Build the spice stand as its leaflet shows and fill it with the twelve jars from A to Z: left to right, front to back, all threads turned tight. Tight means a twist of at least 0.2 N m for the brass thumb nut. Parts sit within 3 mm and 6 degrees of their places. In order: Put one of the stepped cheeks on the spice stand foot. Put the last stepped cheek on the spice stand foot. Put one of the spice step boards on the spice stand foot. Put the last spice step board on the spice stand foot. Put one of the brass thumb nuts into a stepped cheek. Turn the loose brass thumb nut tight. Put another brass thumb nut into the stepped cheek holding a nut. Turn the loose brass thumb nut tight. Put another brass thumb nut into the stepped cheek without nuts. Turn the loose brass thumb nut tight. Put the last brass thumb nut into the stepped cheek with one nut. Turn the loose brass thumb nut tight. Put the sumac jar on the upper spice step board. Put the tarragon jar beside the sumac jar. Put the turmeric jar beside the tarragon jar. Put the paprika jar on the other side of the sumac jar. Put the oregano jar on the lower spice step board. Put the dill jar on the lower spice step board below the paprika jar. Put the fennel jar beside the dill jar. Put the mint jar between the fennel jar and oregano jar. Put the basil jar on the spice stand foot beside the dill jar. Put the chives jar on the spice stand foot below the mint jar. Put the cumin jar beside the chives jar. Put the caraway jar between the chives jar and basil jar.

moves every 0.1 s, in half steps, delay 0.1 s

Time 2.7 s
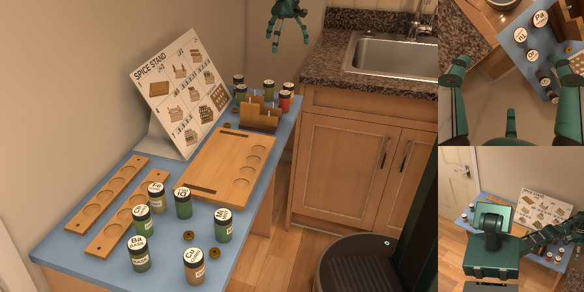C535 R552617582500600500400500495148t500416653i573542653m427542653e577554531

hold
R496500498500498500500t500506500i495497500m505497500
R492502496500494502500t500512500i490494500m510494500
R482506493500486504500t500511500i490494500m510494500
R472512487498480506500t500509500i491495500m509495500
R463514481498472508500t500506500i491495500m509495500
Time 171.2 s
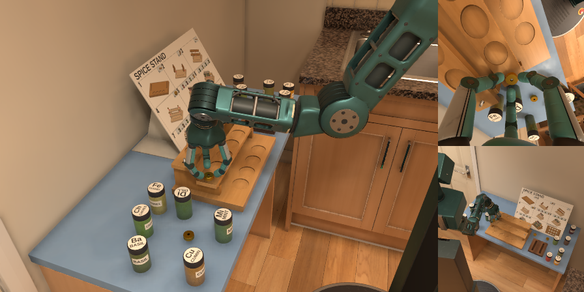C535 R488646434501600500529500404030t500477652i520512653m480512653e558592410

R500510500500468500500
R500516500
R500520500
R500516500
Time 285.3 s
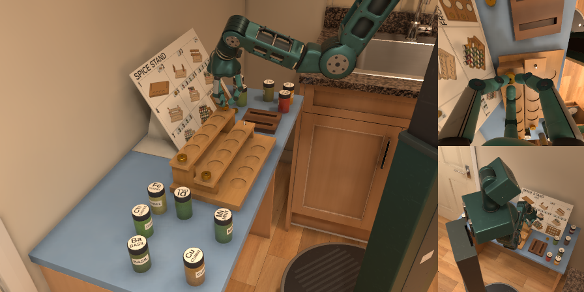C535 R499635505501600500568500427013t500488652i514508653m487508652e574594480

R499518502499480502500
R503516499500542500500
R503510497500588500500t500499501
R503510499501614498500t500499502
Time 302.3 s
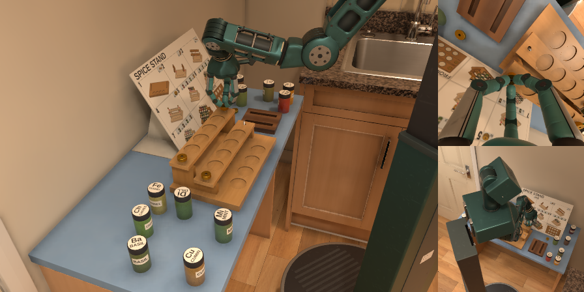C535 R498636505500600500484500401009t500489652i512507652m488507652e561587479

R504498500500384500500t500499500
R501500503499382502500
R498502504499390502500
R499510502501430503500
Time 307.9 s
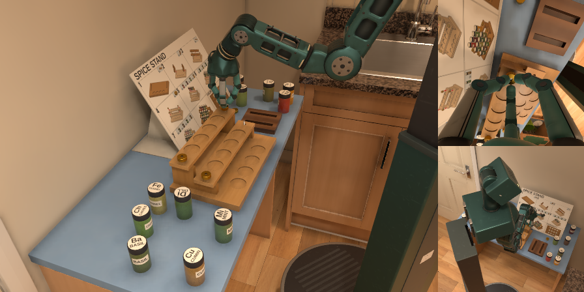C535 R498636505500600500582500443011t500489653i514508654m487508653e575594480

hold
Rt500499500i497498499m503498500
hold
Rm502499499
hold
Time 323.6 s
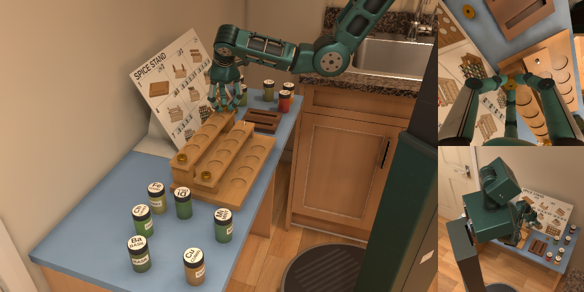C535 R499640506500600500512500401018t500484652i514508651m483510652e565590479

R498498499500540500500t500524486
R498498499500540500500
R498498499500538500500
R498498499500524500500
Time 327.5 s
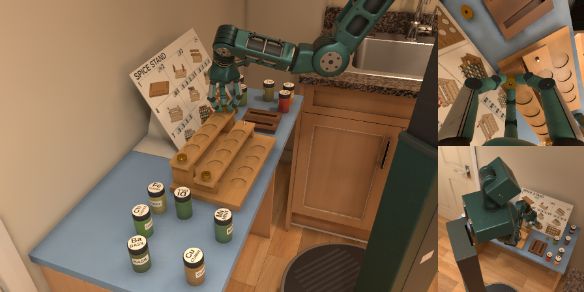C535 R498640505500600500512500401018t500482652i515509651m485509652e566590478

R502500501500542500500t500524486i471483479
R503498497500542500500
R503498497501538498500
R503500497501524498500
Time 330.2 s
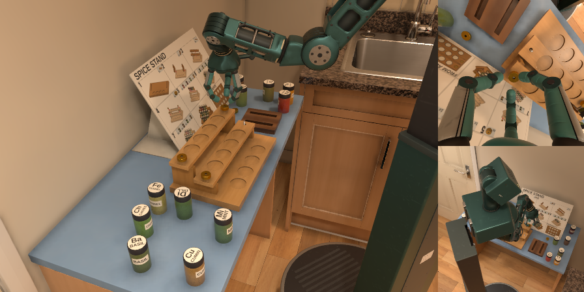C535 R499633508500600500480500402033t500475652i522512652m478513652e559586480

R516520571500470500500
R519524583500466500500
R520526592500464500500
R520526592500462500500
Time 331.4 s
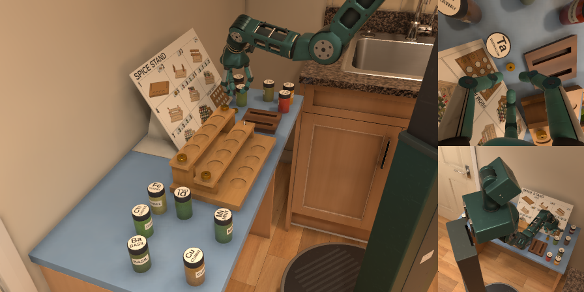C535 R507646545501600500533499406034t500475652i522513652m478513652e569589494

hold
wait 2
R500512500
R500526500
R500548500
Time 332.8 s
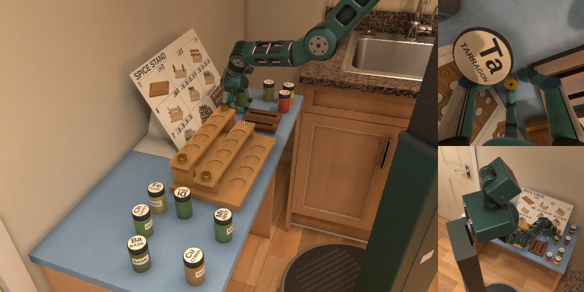C535 R507666545501600500533500406033t500475652i521512652m478513652e566587496

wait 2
Rt500504500i496498500m504498500
hold
Rt500504500i496498500
Rt500504500i496498500m504498500
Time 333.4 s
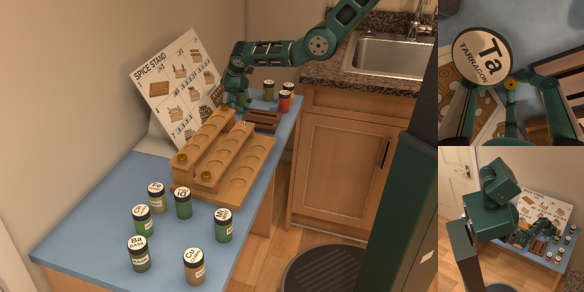C535 R507666545501600500533500406025t500479652i518510652m481511652e566587496

Rt500504500i496498500m504498500
R499498502t500504500i496498500
R499490502t500501500i498499499m502499499
R500476500t500504498i494496497m506497497
R500458496t500507496i490494494m510494494
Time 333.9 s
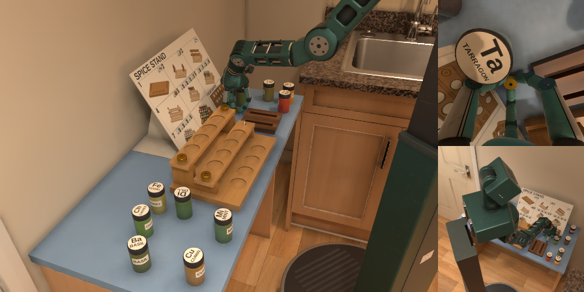C535 R507664545500600500533500406022t500481653i517510653m483510653e567587496

R501446487t500508496i489494494m511494495
R505438465502498501500m510494495
R511438437500496500500
R513442414500494500500
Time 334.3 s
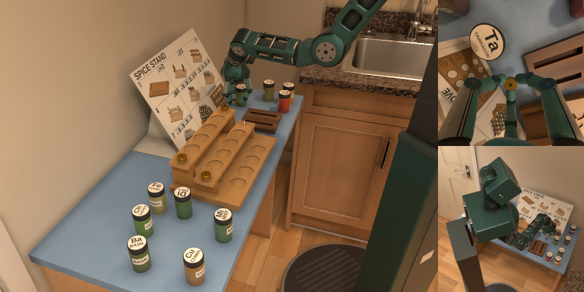C535 R508652539500600501534501406020t500482652i515509652m483510652e573591490

R515446404498492499500
R516450397498492499500
R516450397498492499500
R516456397499494497500
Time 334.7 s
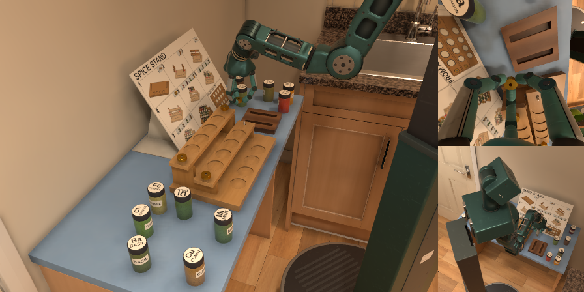C535 R511642521499600501539501408020t500482652i515509652m483510652e578595483

R515464404499494497500
R514482416498494499500
R510500434
R505516460498498499500
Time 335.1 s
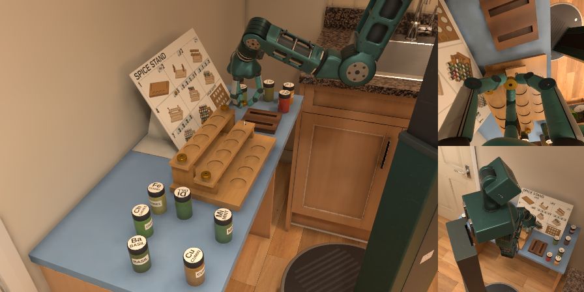C535 R514636502500600501542501409020t500482652i515509652m483510652e583597477

R501520483
R501516498
R500506500
hold
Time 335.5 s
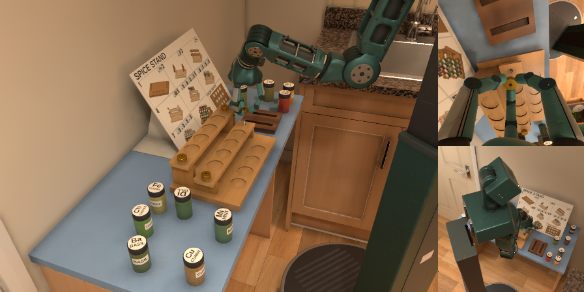C535 R514639499500600500543500410020t500482652i515509652m483510652e585597475

hold
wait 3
R499512502
R501526503
R502534501
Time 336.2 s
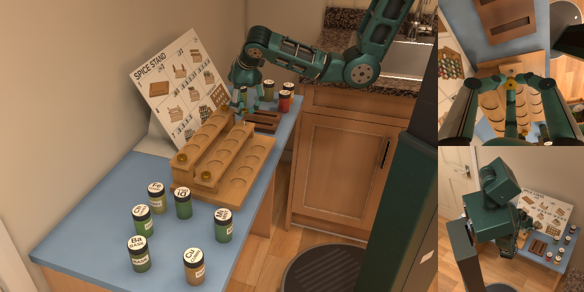C535 R514642499500600500543500410020t500482652i515509652m483510652e586597475

R502532501
R500524500
R500518500
R500512500
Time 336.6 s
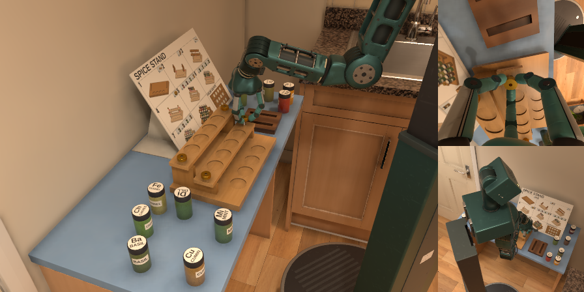C535 R514647499500600500543500410020t500482652i515509652m483510652e586597475

R500512500
R500506500500512500500
R500502500502524501500
R500500500502532501500
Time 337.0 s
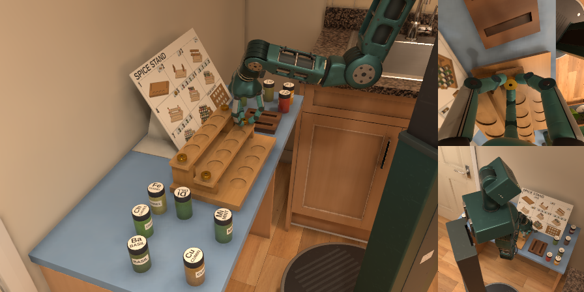C535 R514649499500600500536500407020t500482652i515509652m483510652e586597475

R500500500500532500500
R500500500498532499500
R500500500500532500500
R500500500500532500500
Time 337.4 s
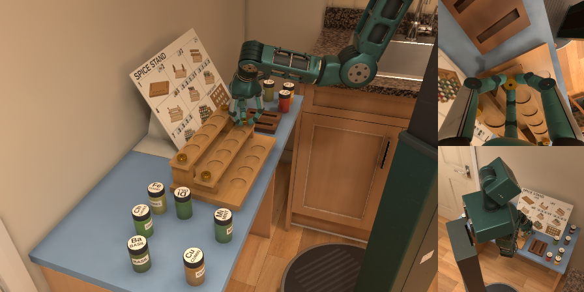C535 R514649499500600500513500401020t500482652i515509652m483510652e582596475

R500500500501530498500
R500500500501518498500
hold
hold
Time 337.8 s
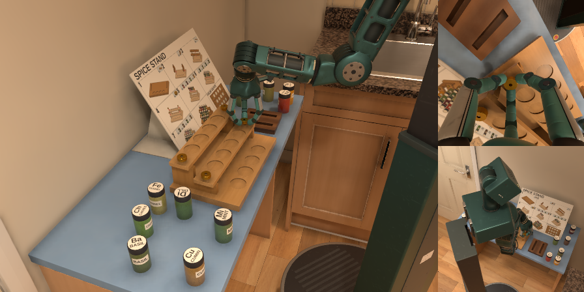C535 R514649499500600501500501400020t500482652i515509652m483510652e579596475

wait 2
Rt500504498i495497498m505497498
Rt500501500i499500500m501500500
Rt500499500i501500500m499500500
R500498500499498502500t500498500i501501500m499501500
R499490502499492502500t500498500i502501500m498501500
R499482502500486500500t500498500
R500480500501474498500
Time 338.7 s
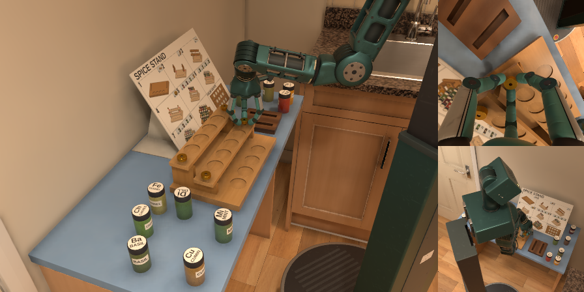C535 R514648499500600500503500400025t500479652i518510652m481511652e580596475

R498484499500468500500i501501500
R500490500500478500500t500499500i502501500
R500496500500492500500t500498500
Rm499500500
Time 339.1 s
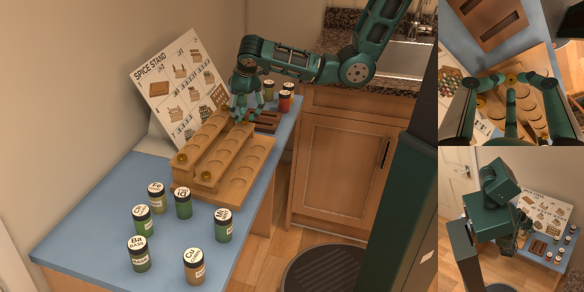C535 R514645499500600501520501402028t500478652i519511652m481511652e582596475

hold
R500500500t500503501i497499500m503499500
hold
hold
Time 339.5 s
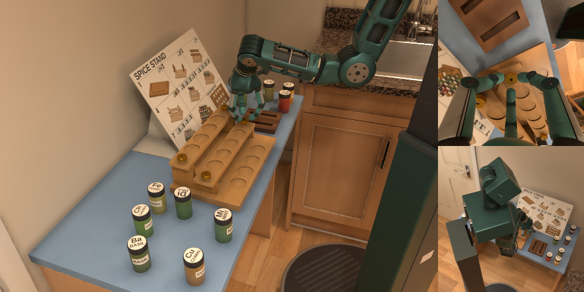C535 R514645499500600501520501402026t500479653i518511652m482510652e582596475

Rt500503501i497499501m503499501
Rt500503500i497499500m503499500
Rt500504500
Rt500505499i497499500m503499500
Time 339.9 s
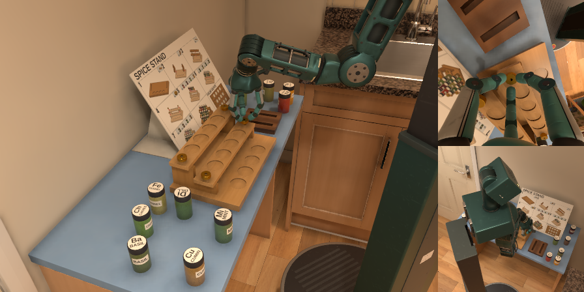C535 R514645499500600501520501402019t500482653i516509653m485509653e582596475

Rt500505499i497499500m503499500
Rt500504499
Ri497498500m503498500
Ri497498500m503498500
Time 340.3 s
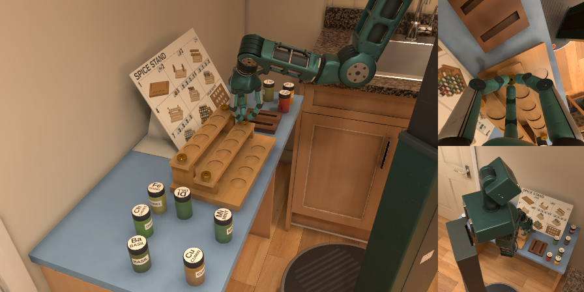C535 R514645499500600501520501402012t500488652i513508653m487507653e582596475

hold
hold
R500500500500486500500
R500500500500468500500
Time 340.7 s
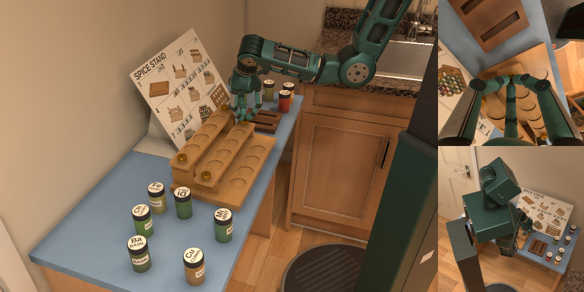C535 R514645499500600501523501403008t500488652i511506653m490506653e583597475

R502500501498444499500
R502500501498424499500
R502500501500412500500
R500500500499416502500
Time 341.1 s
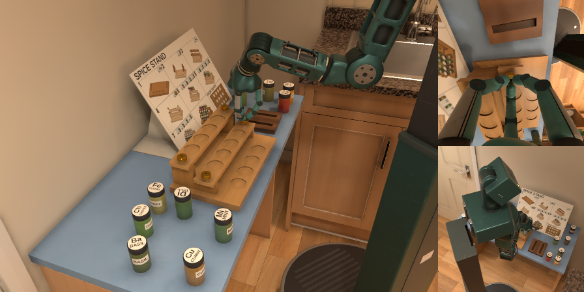C535 R514645499501600500566499425008t500488652i511506653m490506653e589598475

R500508500499446502500
R499518502499486502500
R500516500500544500500
R500516500501590498500
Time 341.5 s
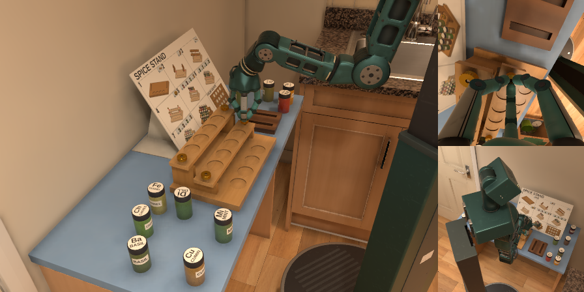C535 R514645499500600500575500434007t500488652i510506652m490506652e591598476

R500516500501614498500m499501500
R499516502501620498500
R499514502501622498500t500500501m498501501
R499512502501614498500m499500501
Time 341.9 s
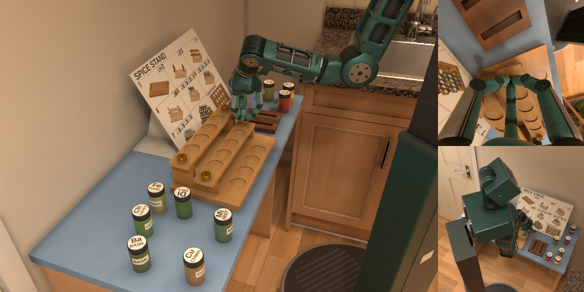C535 R514646499500600500515500401007t500488652i510506652m490506652e583597475

R499504502503574499500i501500501m501499501
R499496502503524499500m500500501
R499494502501462498500t500500499m501500501
R500496500500414500500m500500501
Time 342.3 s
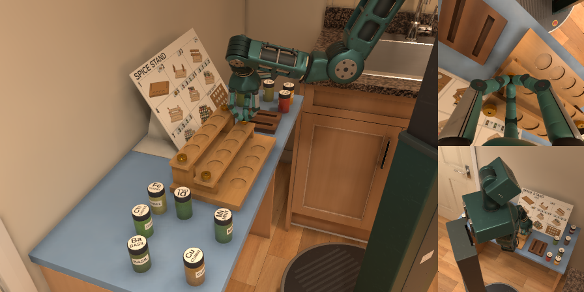C535 R513645499500600500484500401007t500488653i510506652m490506653e576595476

R503498499500388500500
R504498500500384500500
R502498501500382500500m500500499
R499502502501390503500
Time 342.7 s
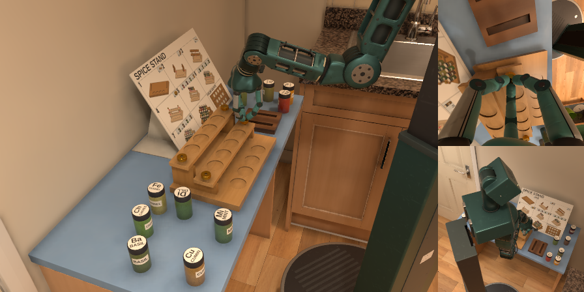C535 R514645499501600500560499420007t500488652i510506652m490506653e588598475

R498510504501428503500
R499516502501480503500
R502516501500542500500
R502516501498590499500m499501501
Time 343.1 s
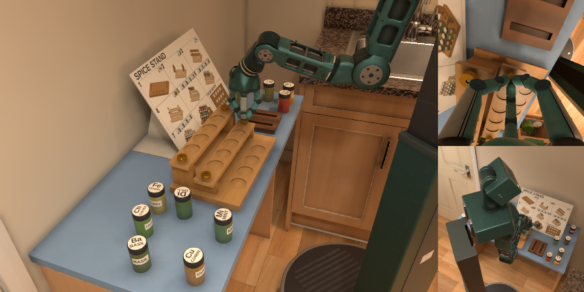C535 R514646499499600501575501434006t500488652i510506652m490506652e591598475

R500514500499614497500
R500514500501620498500
R500514500501622498500m500500501
R500512500501614498500
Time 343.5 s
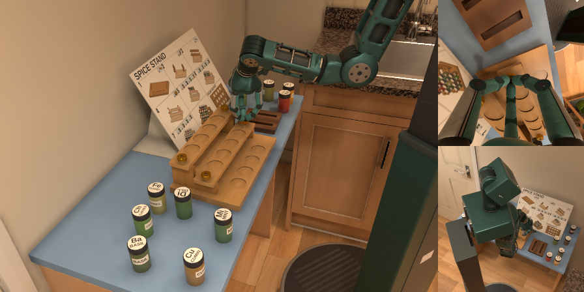C535 R514646499499600500504500400006t500488652i510506651m490506652e580596475

R500504500501574498500m501500501
R500496500501524498500
R500494500501462498500m498501501
R502496501501414498500t500501501m497502502
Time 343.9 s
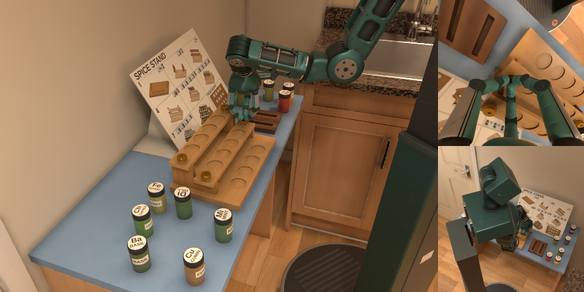C535 R513645499500600499477499403006t500488652i510506652m491505652e575594476

R504498500501388498500m498501500
R504498500502384501500
R502498501499384502500m500500499
R499502502499390502500t500499499
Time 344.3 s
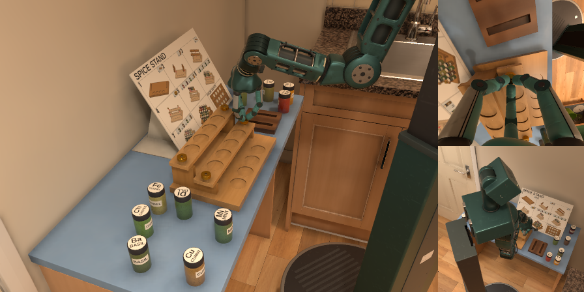C535 R514645499501600500552500414007t500488653i510506652m489506653e585597475

R498510504501428503500
R499516502501478503500
R502516501500542500500
R502516501498590499500
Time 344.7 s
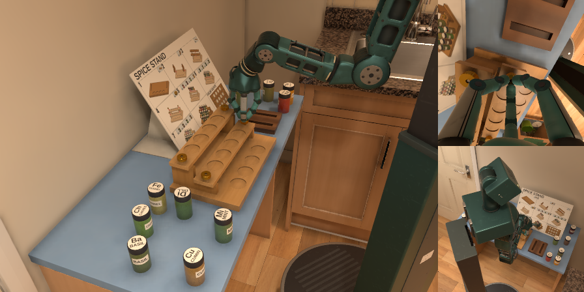C535 R514646499499600500575501434007t500488652i509505652m489506652e591598476

R500514500499614497500
R500514500501620498500i502501501
R500514500501622498500
R500512500501614498500i501501501m500500501
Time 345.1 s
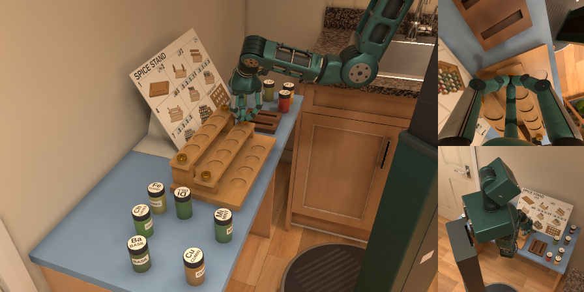C535 R514646499499600499505499400006t500487652i509505651m490506651e580596475

R501502503502576496500
R501494503502526496500
R501494503501462498500
R502496501500412500500
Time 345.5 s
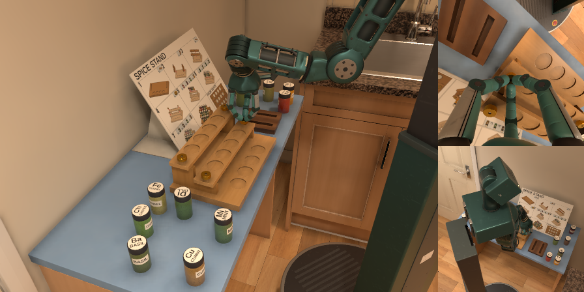C535 R513645499500600500477500403007t500487652i510506652m490506652e575594476

R505498498500388500500
R504498500502384501500
R502498501502382501500
R499502502500390500500
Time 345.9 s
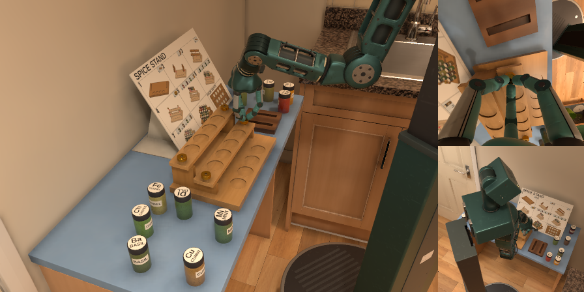C535 R514645499501600500552500414008t500487652i510506652m489506652e586597475

R497510503499430502500
R499516502499480502500
R502514501500542500500
R503514499500590500500
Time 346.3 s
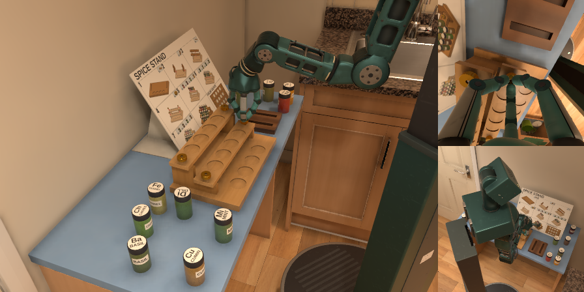C535 R514646499500600500575500434006t500487652i509505651m490506651e591598476

R502514501501614498500i502501501
R499514502501620498500m498501501
R499512502501622498500m498501502
R501510503501614498500t500501501i501501501m499501501
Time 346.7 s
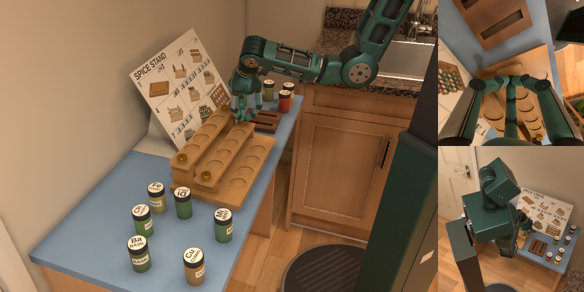C535 R514646499499600500505500400006t500487652i509505651m491505651e580596475

R501502503501576498500t500502501
R502494501502526496500
R502494501501462498500t500499500
R501496498500412500500t500498499
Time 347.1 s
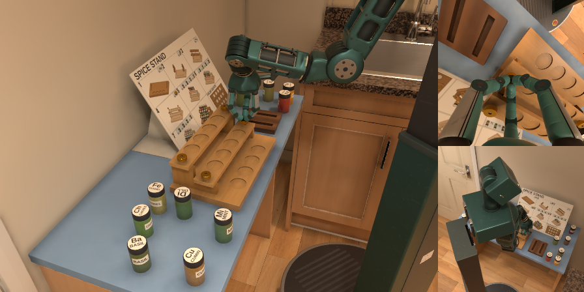C535 R513645499500600500484500401006t500489653i510506652m490506652e576595476

R504498500500388500500
R504498500500384500500t500500499
R501498503500384500500t500501500
R499500502502390501500
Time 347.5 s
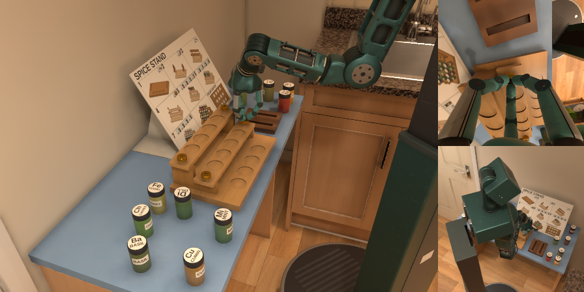C535 R514645499501600499551499414007t500487652i510506652m490506652e585597475

R497500503501428503500
hold
hold
R502500501500500500500
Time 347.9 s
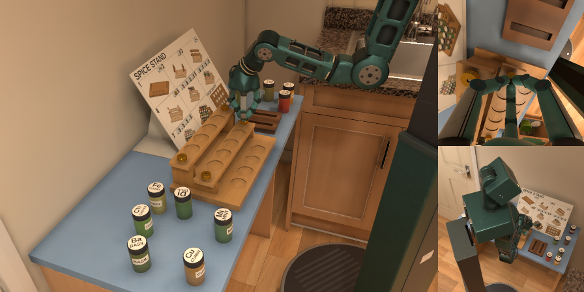C535 R514645499500600500582500443007t500488652i510506652m490506652e592598476

hold
hold
R500510500
R501518498500508500500
R501516498500546500500
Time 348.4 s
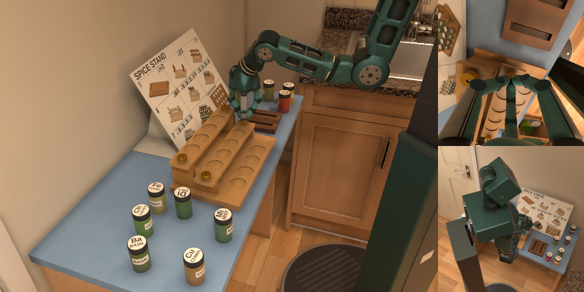C535 R513646499500600500582500443006t500488652i510506651m490506651e592598476

R503514499500588500500
R500514500501614498500
R500512500499620497500t500499501i502501501
R500512500501620498500m498501501
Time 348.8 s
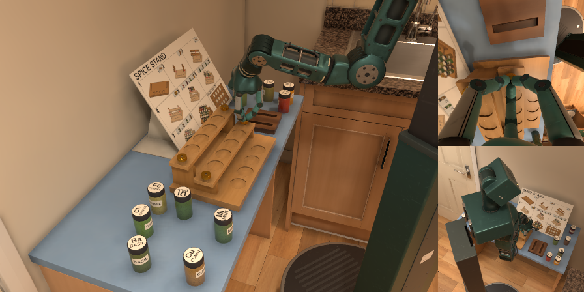C535 R514646499500600500534500406005t500488652i509505651m491505651e583597475

R500510500501612498500
R500502500501574498500t500498502
R500494500501524498500t500499500
R500494500499460497500t500498500
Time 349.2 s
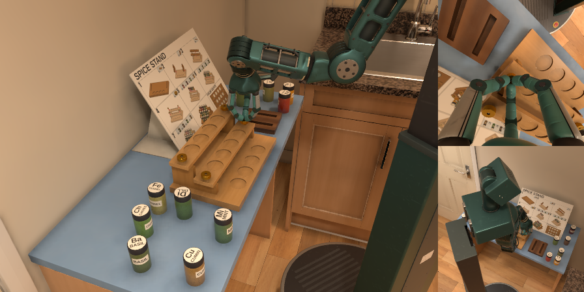C535 R514646499500600500473500404006t500489653i510506651m490506651e575594476

R501496498498412499500
R504498500500388500500t500499500
R504498500500382500500t500501500
R502498501499382502500
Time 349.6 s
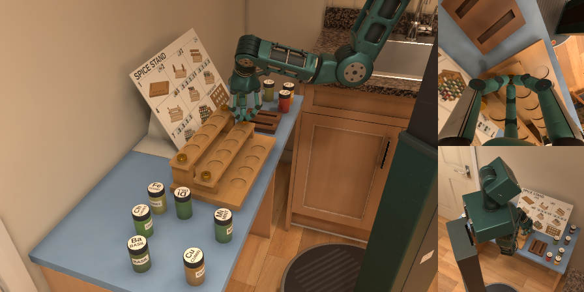C535 R514645499501600500533500405009t500487652i511506652m489506652e585597475

R497502501499390502500
R497510503501430503500
R499516502501480503500
R503514499500540500500
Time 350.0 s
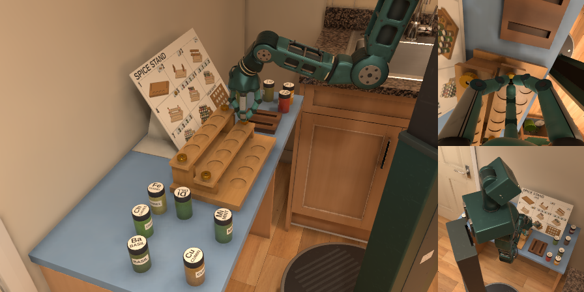C535 R513646499500600501582500442008t500488652i511506651m489506651e592598476

R503514499498588499500
R500514500498614499500
R500512500501622498500i502501501
R500512500501622498500
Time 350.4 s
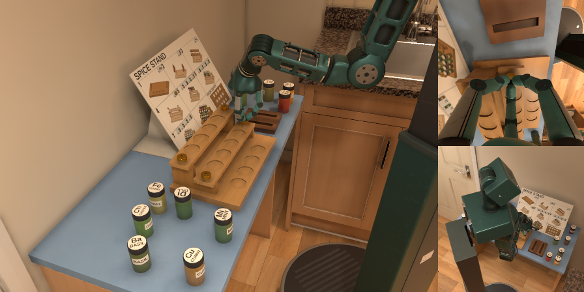C535 R514646499499600500535500406007t500488652i510506651m489506651e583597475

R500510500501614498500t500499501m498501501
R500502500501574498500
R500494500501524498500
R500494500501462498500t500499500
